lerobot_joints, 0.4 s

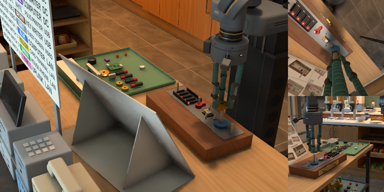R joints -54 12 47 79 -17 62 118, 484 422 952, 1 -1 -100, -100 4 -1, 36. Torso joints 813. Camera 1228 1229 1567, -44 -75 -49, -86 50 1
{"j1.pos": -53.6, "j2.pos": 11.6, "j3.pos": 47.5, "j4.pos": 79.3, "j5.pos": -17.4, "j6.pos": 62.2, "j7.pos": 118.0, "grip.pos": 28, "t1.pos": 813.0}

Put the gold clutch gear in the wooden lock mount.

{"j1.pos": -53.7, "j2.pos": 11.6, "j3.pos": 48.1, "j4.pos": 79.2, "j5.pos": -16.8, "j6.pos": 61.2, "j7.pos": 118.3, "grip.pos": 21, "t1.pos": 813.0}
